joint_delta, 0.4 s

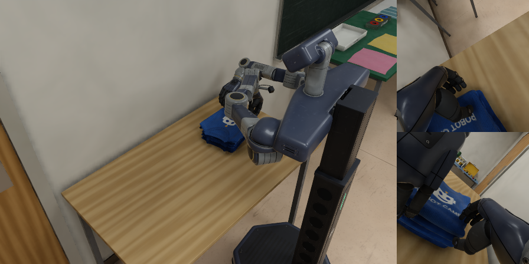R joints 42 70 -76 31 126 -97 -106, 549 -268 93, -2 41 -91, -4 91 41, 41, tips 15 19 124, 21 75 126, 4 74 125, -12 75 121, -27 77 109. L joints -41 84 -93 26 95 -72 -22, 404 -275 93, -2 41 -91, -3 91 41, 41, tips 15 -19 124, 21 -75 126, 4 -75 125, -13 -75 121, -28 -77 109. Torso joints 551. Base. Camera -317 1046 1244, 49 -59 -65, -78 -62 -3

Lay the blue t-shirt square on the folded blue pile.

R524535465545516514529499t500500500i500500500m500500500r500500500l500500500 L517516512532499509517499t500501500i500500500m500500500r500499500l500500500 T497 B500500500
